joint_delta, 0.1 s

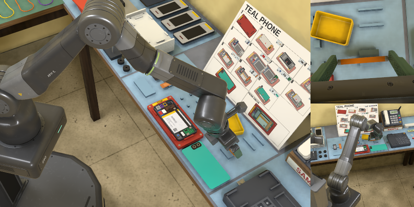R joints -8 55 63 22 44 -51, 737 91 40, 29 30 -91, 72 -70 0, 103. Torso joints 414. Base. Camera 696 -681 1087, -16 63 -76, 97 24 0

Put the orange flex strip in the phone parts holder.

R506526473502496499498 B500500500
